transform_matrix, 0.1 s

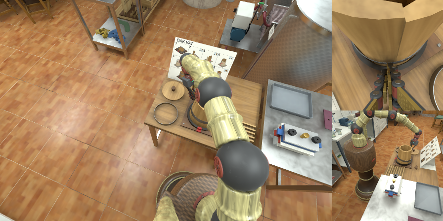R 580 352 870, -12 -38 -92, -95 32 -1, 0. Base. Camera 26 228 1760, 38 23 -90, 53 -85 0
matrix: -0.295 -0.947 -0.124 0.580 -0.867 0.320 -0.383 0.352 0.402 -0.005 -0.916 0.870; gripper: 0.000
base: 0.000 0.000 0.000

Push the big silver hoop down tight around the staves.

matrix: -0.293 -0.948 -0.122 0.580 -0.874 0.318 -0.368 0.350 0.388 -0.001 -0.922 0.861
